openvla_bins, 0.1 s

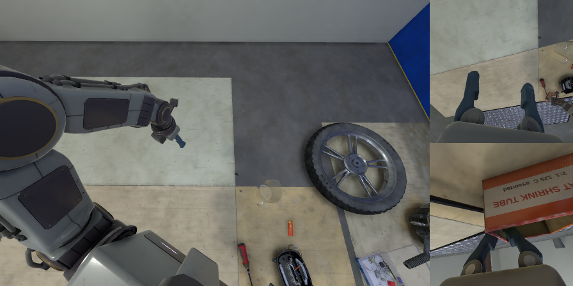R 202 790 757, -22 80 55, 93 34 -13, 0. L -149 -16 569, 0 36 93, 86 47 -18, 72. Base. Camera 1027, 0 -36 -93

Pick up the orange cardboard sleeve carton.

128 128 127 128 128 128 2 128 128 128 128 128 128 255 128 128 128
